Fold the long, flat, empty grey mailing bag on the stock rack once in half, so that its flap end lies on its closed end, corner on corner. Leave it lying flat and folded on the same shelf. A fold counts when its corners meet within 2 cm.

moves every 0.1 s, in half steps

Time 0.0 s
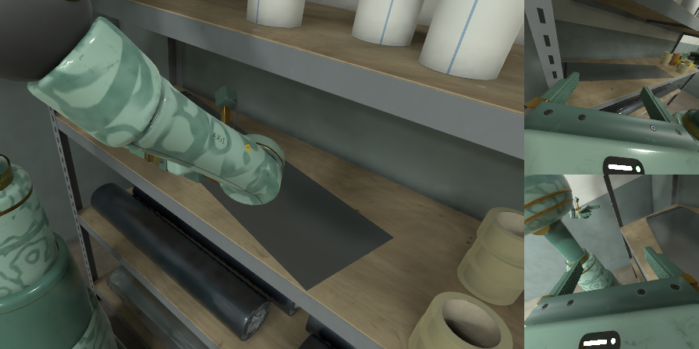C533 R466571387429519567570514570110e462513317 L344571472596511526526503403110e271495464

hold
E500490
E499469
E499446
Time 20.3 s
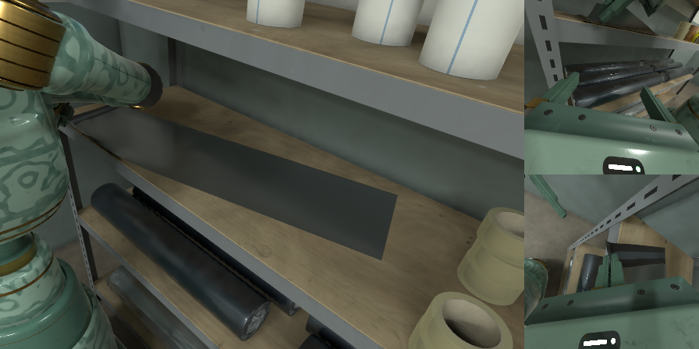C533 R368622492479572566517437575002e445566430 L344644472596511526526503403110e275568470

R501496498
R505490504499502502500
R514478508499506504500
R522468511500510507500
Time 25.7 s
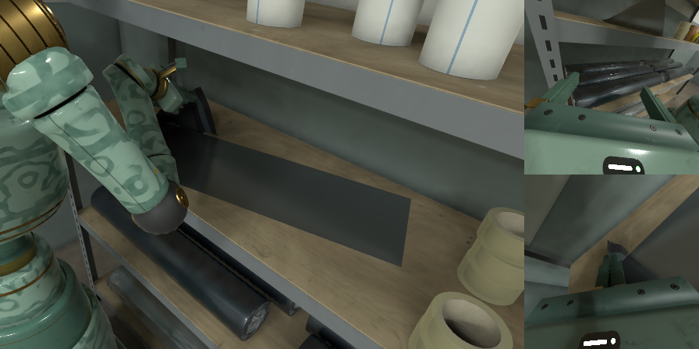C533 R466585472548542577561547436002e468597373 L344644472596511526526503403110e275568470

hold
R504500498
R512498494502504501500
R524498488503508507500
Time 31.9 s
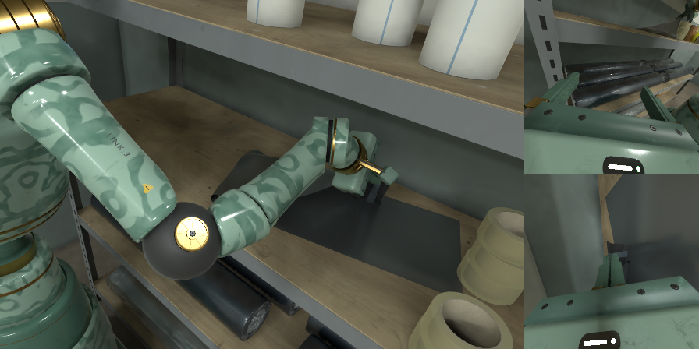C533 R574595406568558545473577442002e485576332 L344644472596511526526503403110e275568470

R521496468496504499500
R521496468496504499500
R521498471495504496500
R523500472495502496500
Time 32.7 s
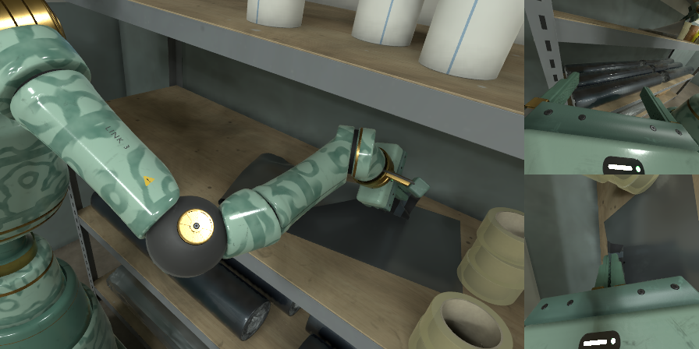C533 R584595394571559538472574438002e487571329 L344644472596511526526503403110e275568470

R516502482497502498500
R511500488
R504498495497502500500
hold
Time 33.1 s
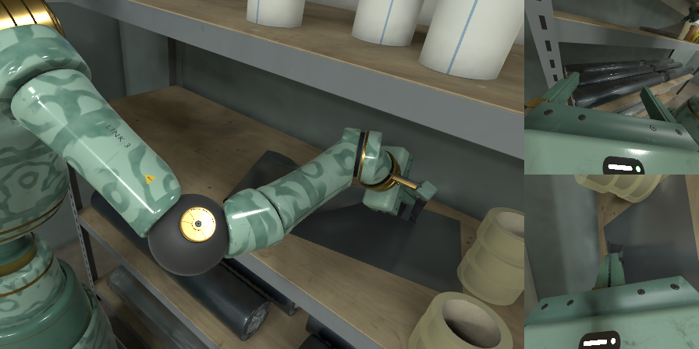C533 R586595392572559536472572437002e488571329 L344644472596511526526503403110e275568470

R500500500500500500500
hold
hold
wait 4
R504502498
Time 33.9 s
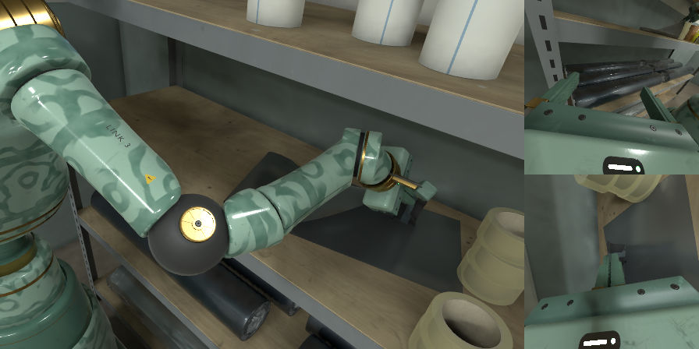C533 R586595392572559536472573437002e488571330 L344644472596511526526503403110e275568470

R510504497
R518508496497502500500
R526510494496502499500
R531514495496502499500
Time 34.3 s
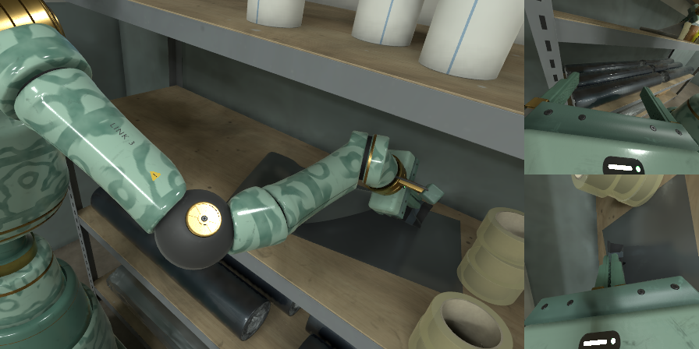C533 R589597391572560535472571436002e490570332 L344644472596511526526503403110e275568470

R531514495496502499500
R529516491
R527516490496502499500
R524518488
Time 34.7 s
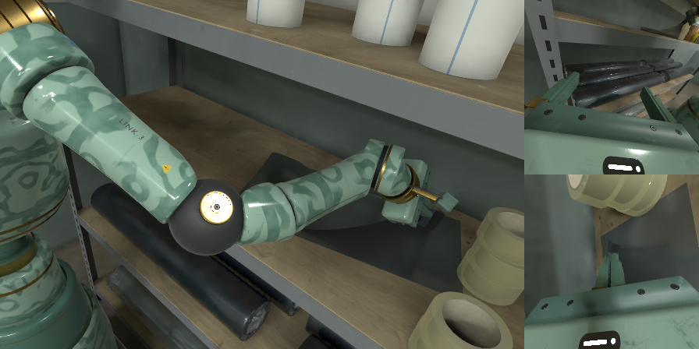C533 R596601389573561532471569434002e492570337 L344644472596511526526503403110e275568470

R518518486496502499500
R517520483
R517520483496500499500
R516520482496500499500
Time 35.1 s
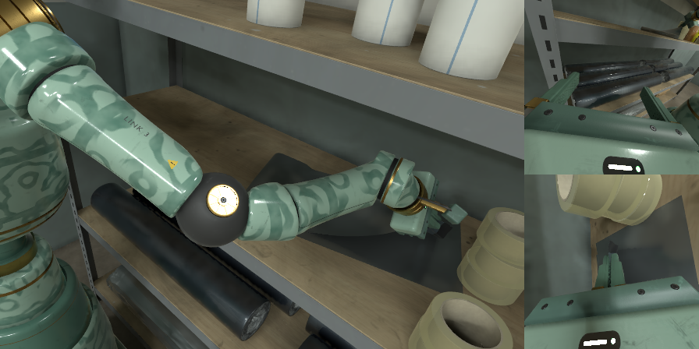C533 R600605386573561530471568432002e494569340 L344644472596511526526503403110e275568470

R514520483496502499500
R513520482496502499500
R510520480
R507518480498502499500
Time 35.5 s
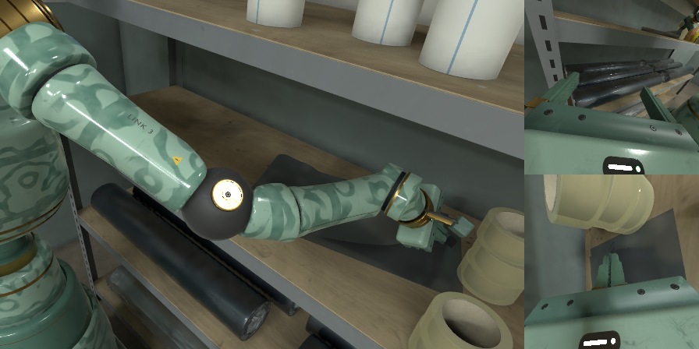C533 R603609383574562528471566431002e494569343 L344644472596511526526503403110e275568470

R507518480
R506518482498500499500
R504518481496502499500
R504516481
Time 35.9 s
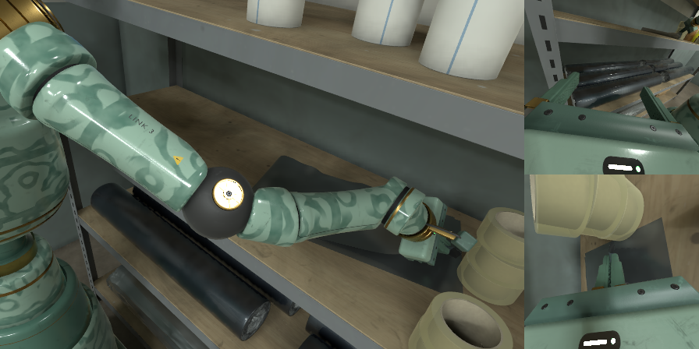C533 R604613378574561527471565430002e494569343 L344644472596511526526503403110e275568470

R504516481
R503514482
R503512485
R502510487
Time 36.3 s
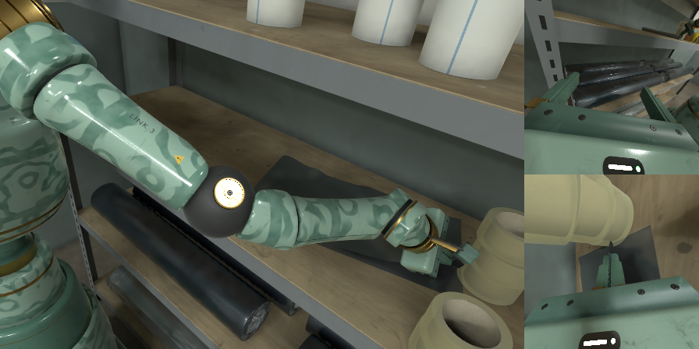C533 R605617374574562525471565430002e495569344 L344644472596511526526503403110e275568470

R501510488
R500508490
R500504493
hold
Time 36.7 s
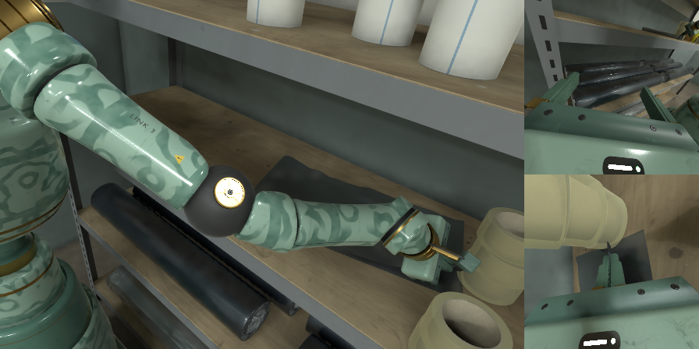C533 R605619372574562525470564430002e495569344 L344644472596511526526503403110e275568470

hold
hold
R500500500
R500500500500500500510
R500498500500500500506
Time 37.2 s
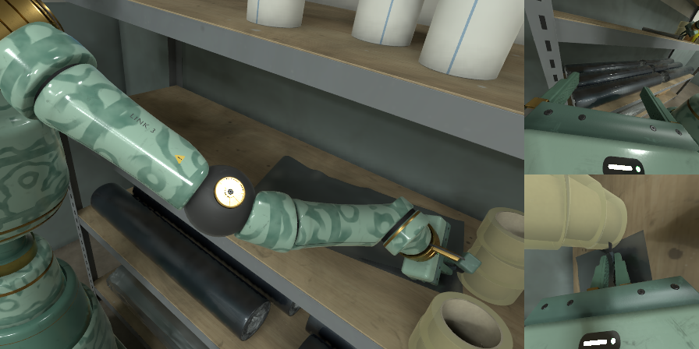C533 R605619372574562525470564430012e495569345 L344644472596511526526503403110e275568470

hold
hold
R500498500500500500512
hold
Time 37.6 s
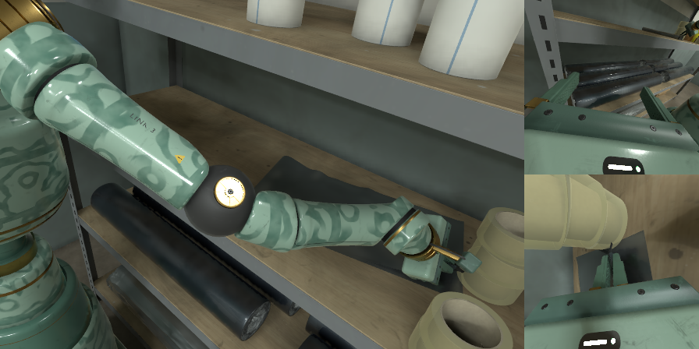C533 R605619372574562525470564430017e495569344 L344644472596511526526503403110e275568470

R498496499500500500518
R494494498
R488492496
R480492493
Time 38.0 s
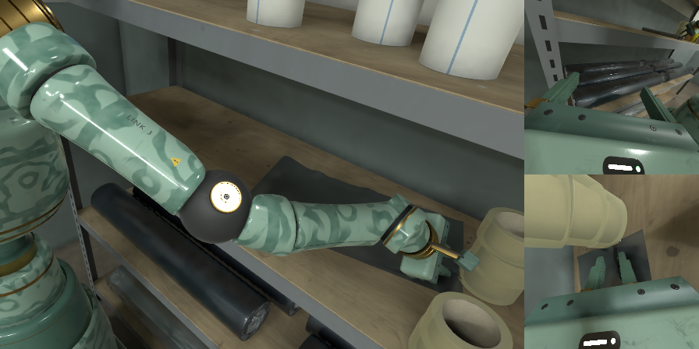C533 R604618372575562525470564430025e494569342 L344644472596511526526503403110e275568470

R474492491
R471490489
R468490489
R462488488e475502452
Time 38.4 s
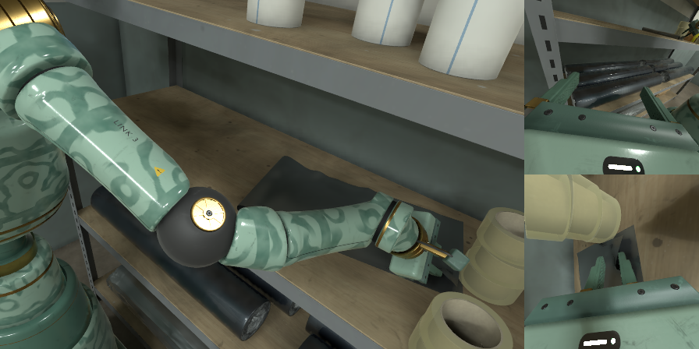C533 R597615369575562525470564429025e490570332 L344644472596511526526503403110e275568470

R456488486
R449482488500498500500
R445476495
R438468504499496502500
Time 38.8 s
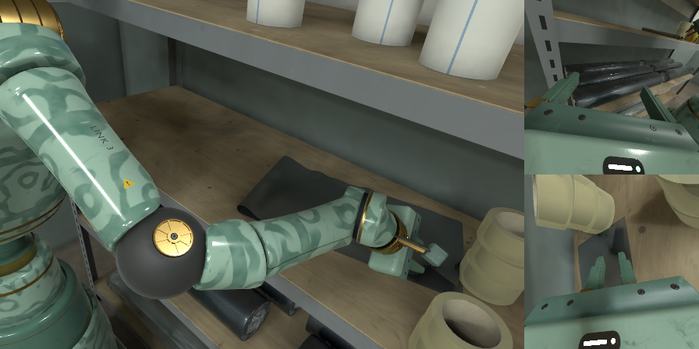C533 R585611368574562526471564429025e483569320 L344644472596511526526503403110e275568470

R431460514498492503500e467490454
R430456521496490502500e470494463
R434458524496490502500e472494470
R446466520498492503500
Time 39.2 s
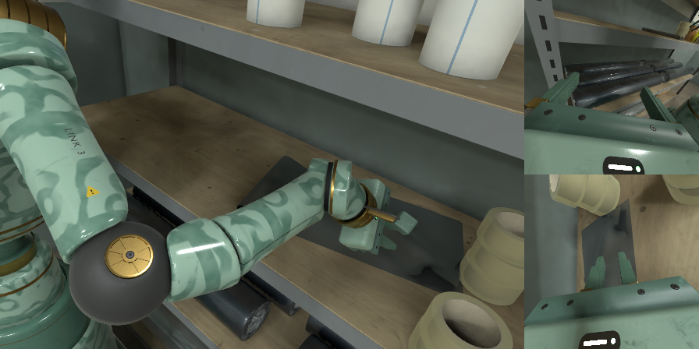C533 R571601372572563529475562425025e476567311 L344644472596511526526503403110e275568470

R463478513
R481488506499498502500
R493496503
hold
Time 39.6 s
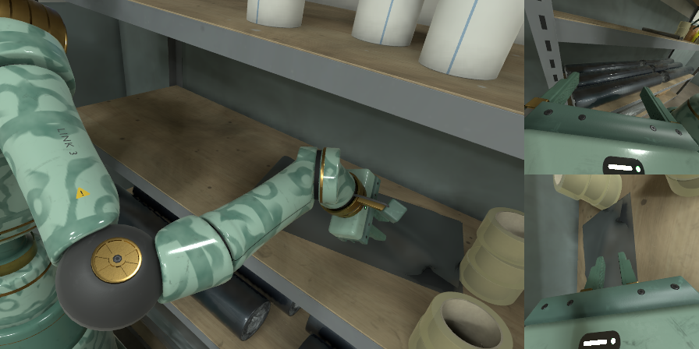C533 R567599373571564529476561425025e474566309 L344644472596511526526503403110e275568470

hold
R506504499494498501497
R513510499487496498492
R521516498478496496500
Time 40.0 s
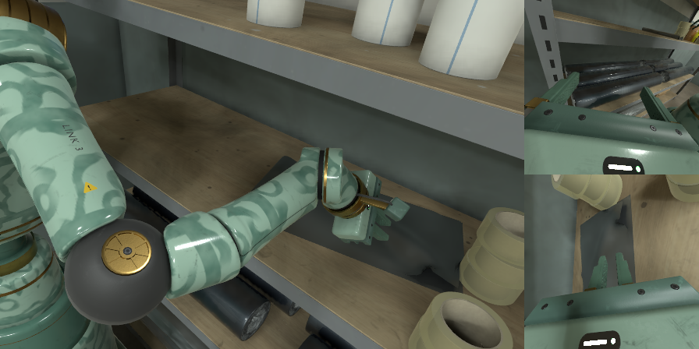C533 R569601373571566526478556420017e476565310 L344644472596511526526503403110e275568470

R526520494471496496495
R529522494466494495500
R531524495466492495496
R531522495466494495500
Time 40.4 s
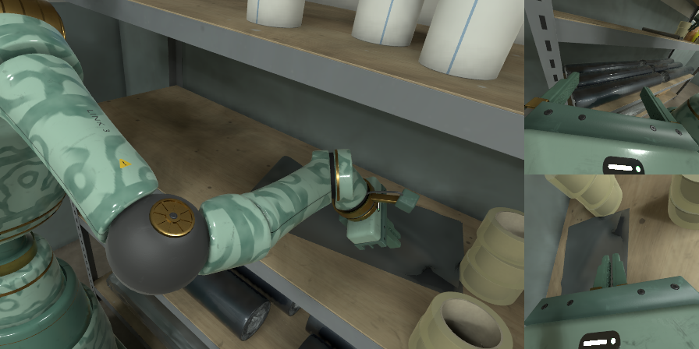C533 R576606372572568513483535408006e483560314 L344644472596511526526503403110e275568470

R530522492466494495494
R530522492466494495500
R531522495469494495500
R530522499475494497500
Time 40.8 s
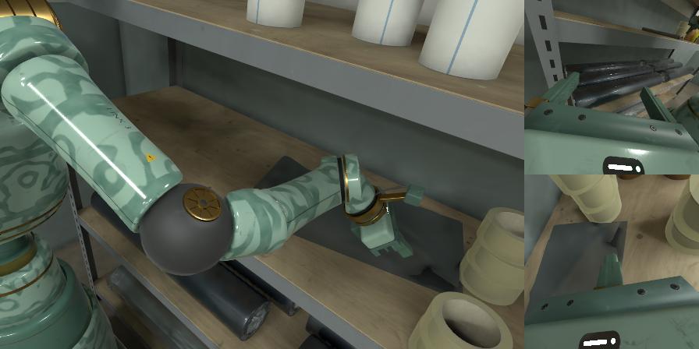C533 R583611371574567499488512402000e488562322 L344644472596511526526503403110e275568470

R529524501481496499500
R530524502487498501500
R529524501490498500500
R527522500491498499500
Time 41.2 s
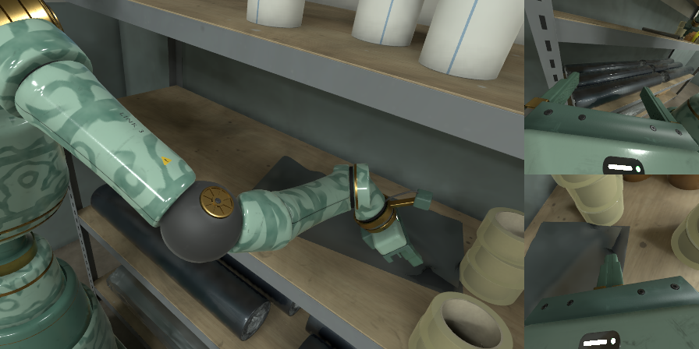C533 R588616371574567494490503401000e491567331 L344644472596511526526503403110e275568470

R524518500494498498500
R520512497497498500500
R516508494
R515506493500500500500
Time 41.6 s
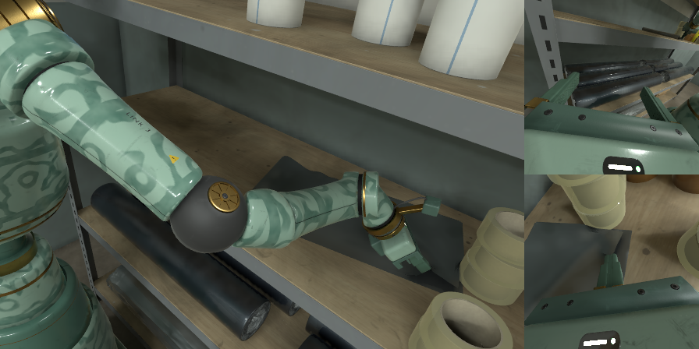C533 R594619370574567493491500400000e492568336 L344644472596511526526503403110e275568470

R512506494
R512508494
R510510493
R507510493
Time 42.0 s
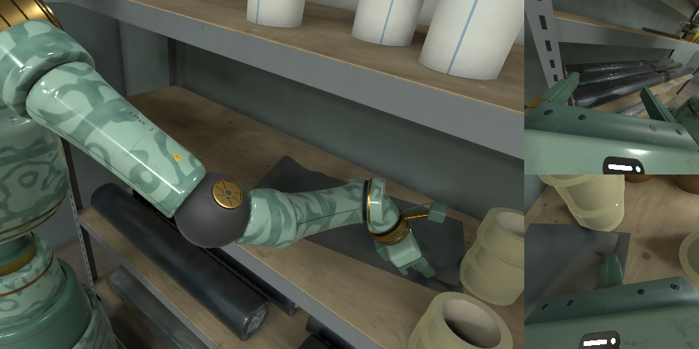C533 R596622369574567493491500400000e493569339 L344644472596511526526503403110e275568470

R507510493
R506510495
R504510498
R501510498
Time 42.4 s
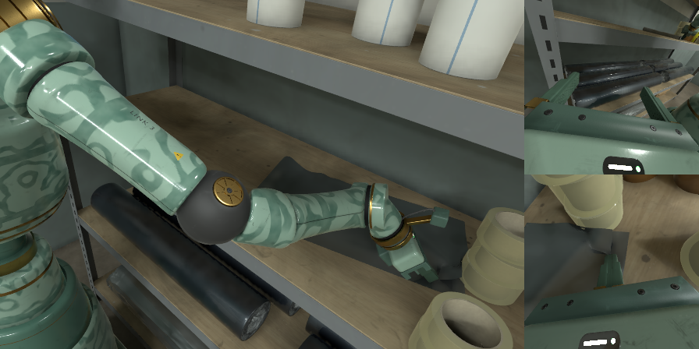C533 R597623368574567493491500400000e493569341 L344644472596511526526503403110e275568470

R501512498
hold
hold
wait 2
R496512499
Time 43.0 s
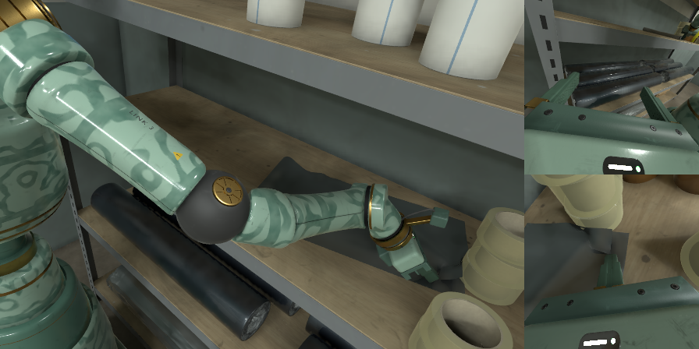C533 R597623368574566493491500400000e493569341 L344644472596511526526503403110e276568470

R492510501
R483508507
R471508513
R464508516
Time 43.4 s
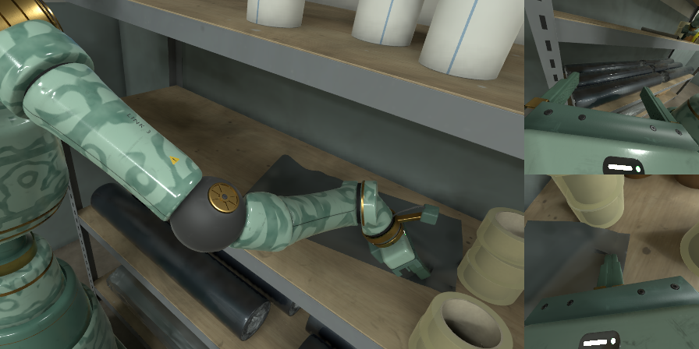C533 R593623370574566493491500400000e492570338 L344644472596511526526503403110e276568470

R461508516
R461508516
R461508516
R460508518
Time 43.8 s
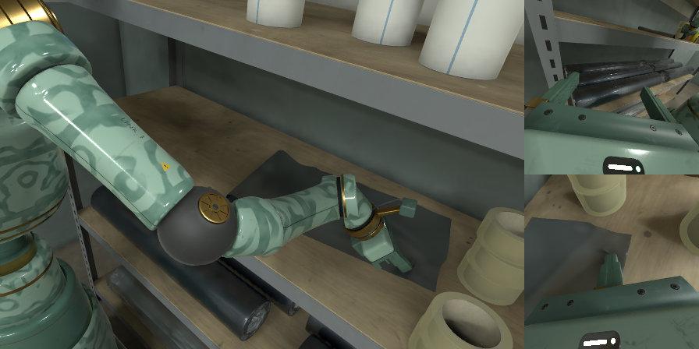C533 R586623373575566493491500400000e490570333 L344644472596511526526503403110e275568470

R463508517
R469508515
R477508511
R486508505
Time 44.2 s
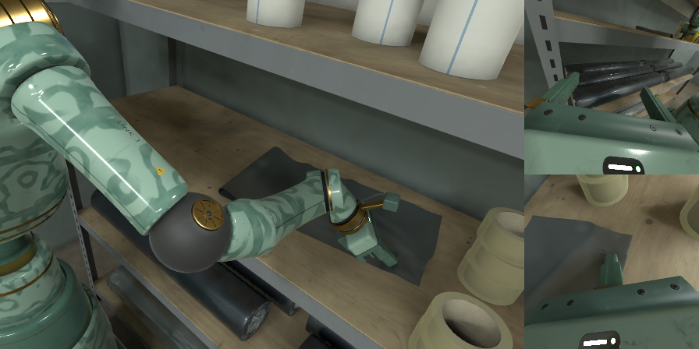C533 R580623376575566493491500400000e488571331 L344644472596511526526503403110e275568470

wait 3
R498506499
R498504499
R496502499
R494500498
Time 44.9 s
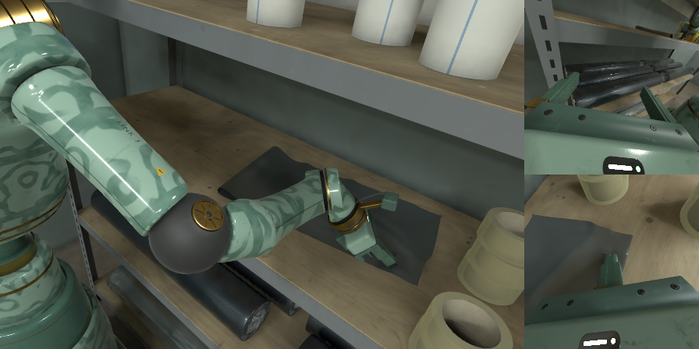C533 R579623376574567493491500400000e488571330 L344644472596511526526503403110e275568470

R491500499
R491500499
R490500497
R490500497e493506493
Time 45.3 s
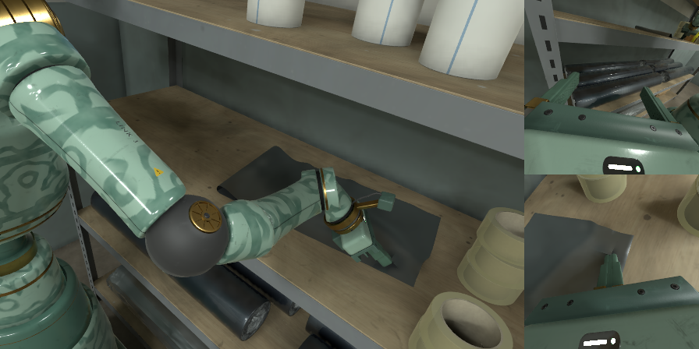C533 R577623376574567493491500400000e487571329 L344644472596511526526503403110e275568470

R491500499
R491500499
hold
hold
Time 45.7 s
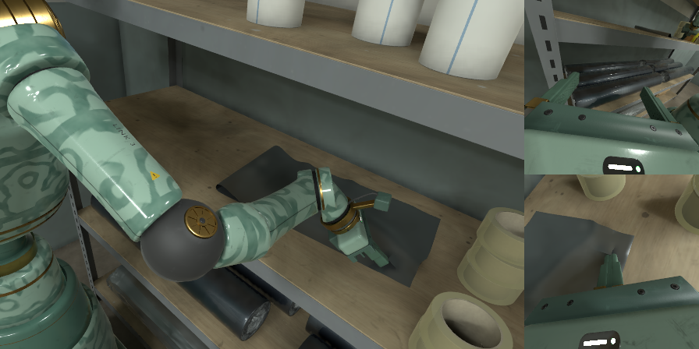C533 R576623376574567493491500400000e486571328 L344644472596511526526503403110e275568470

hold
R498498499
R497496498
R497492493
R496490492
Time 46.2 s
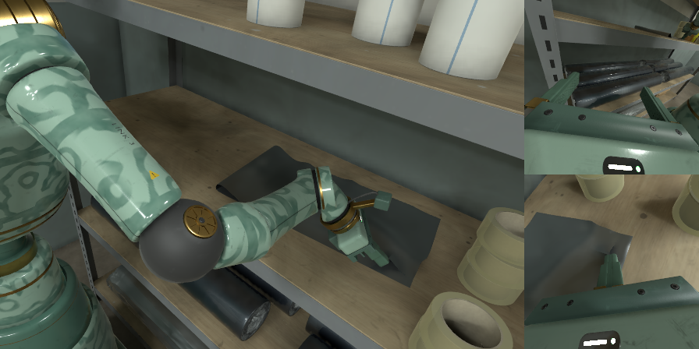C533 R575622375574567493491500400000e486571327 L344644472596511526526503403110e275568470

R493488490
R493484490500500500510
R491478489500500500506
R490472490500500500507
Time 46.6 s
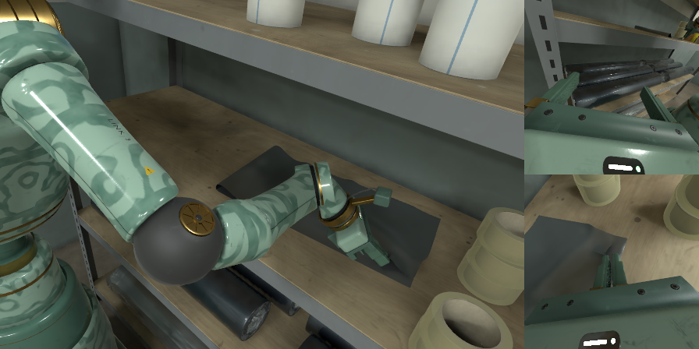C533 R573618373574567493491500400002e486567323 L344644472596511526526503403110e275568470

R485464494
R483458500500500500521
R485464504
R489474505
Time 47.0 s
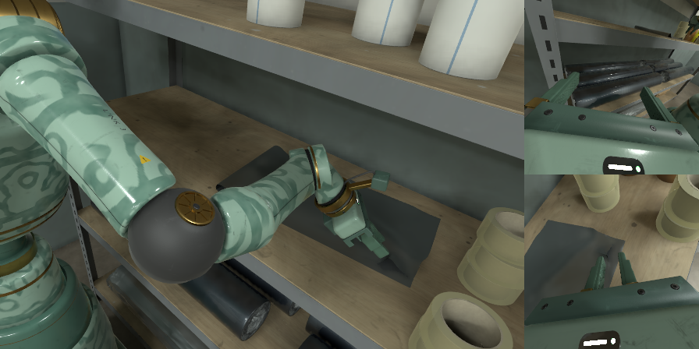C533 R570610373574567494491500400024e487561319 L344644472596511526526503403110e275568470

R494484501
hold
hold
hold
R494494495499500502505
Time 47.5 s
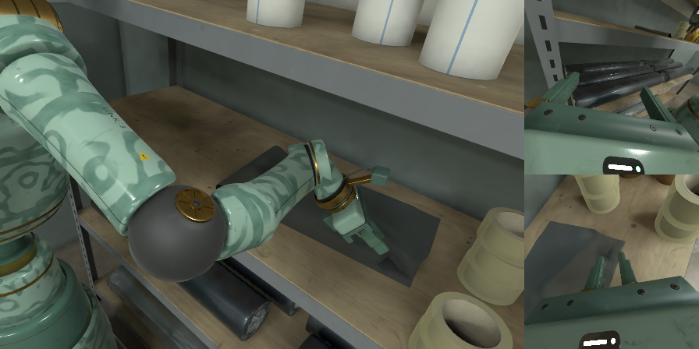C533 R569608373574567494491500400024e487560318 L344644472596511526526503403110e275568470

R487486491499500502516
R476472485500498500500e493468473
R464464481500496503513e485462462
R454462474500494503500e469484458
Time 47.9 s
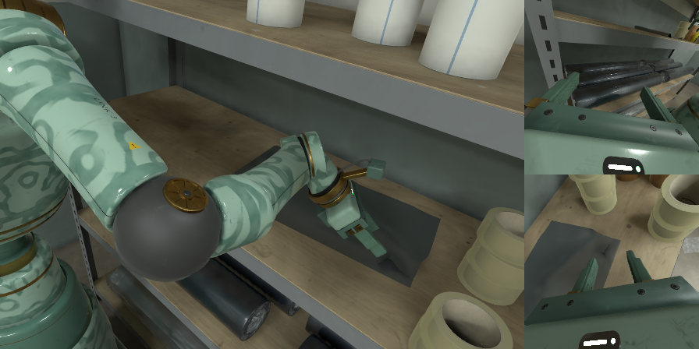C533 R564603370573568495493500400053e485554313 L344644472596511526526503403110e275568470

R452464468500494503513e448516455
R450470457499494504500
R449474448499494504510
R450480447500494503500
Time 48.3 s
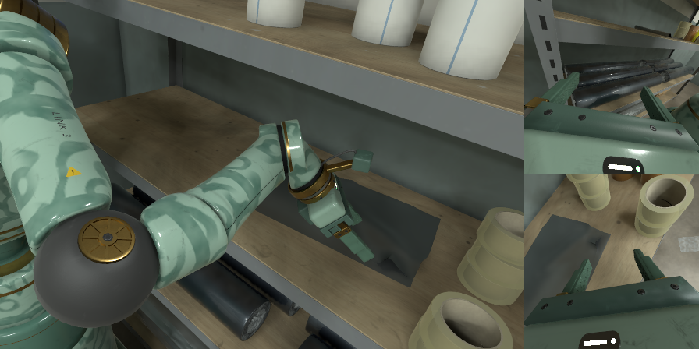C533 R555597363572569498497500400076e472559303 L344644472596511526526503403110e275568470

R455484453500496503503
R464488464499496502500
R478492476
hold
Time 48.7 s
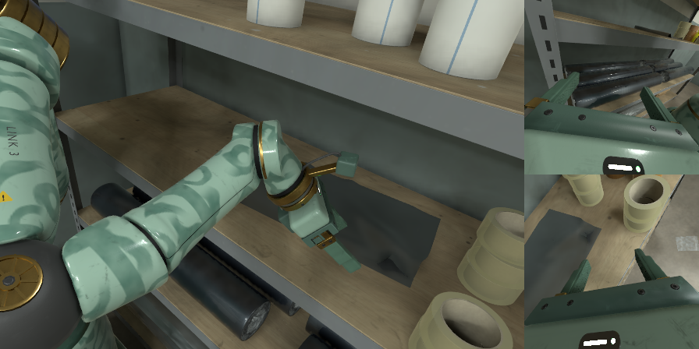C533 R545593353571570501501500400079e460562298 L344644472596511526526503403110e275568470

R498500496
hold
hold
hold
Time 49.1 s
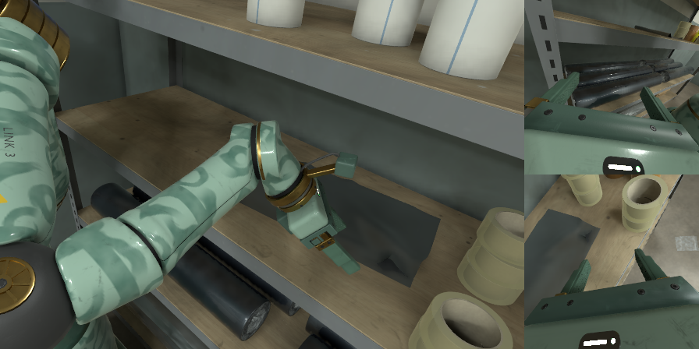C533 R545593353571570501501500400079e460562297 L344644472596511526526503403110e275568470

hold
hold
hold
hold
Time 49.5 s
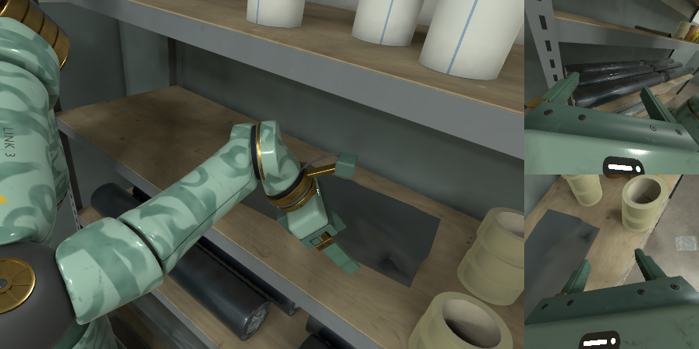C533 R545593353571570500501500400079e460562297 L344644472596511526526503403110e275568470

done
